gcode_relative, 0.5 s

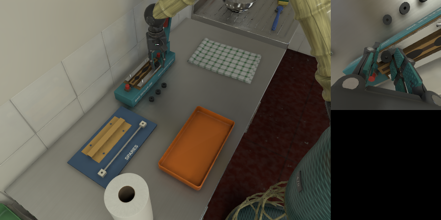R 759 -472 93, 0 0 -100, 92 39 0, 33. Base. Camera 520 365 832, 15 -60 -78, -97 -23 -1

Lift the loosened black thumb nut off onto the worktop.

G91 G1 X0.0 Y0.5 Z0.3 A-0.2 B0.0 C-62.6 S32.6
